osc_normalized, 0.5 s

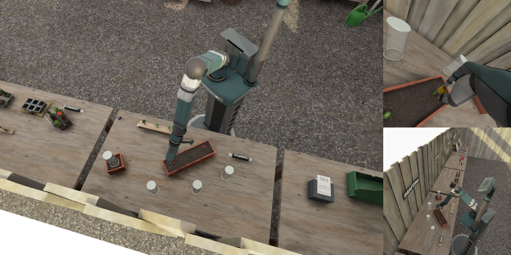R 571 190 120, 0 0 -100, 95 32 0, 10, tips 15 29 124, 15 65 126, 7 43 71. Base. Camera 783 569 1376, -31 -33 -89, -76 65 2

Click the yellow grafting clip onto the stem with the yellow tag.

[-0.038, -0.065, 0.003, -0.003, -0.011, -0.020, 0.77, 0.000, 0.000, 0.000, 0.000, 0.000, 0.000, -0.003, 0.003, 0.011, 0.000, 0.000, 0.000]
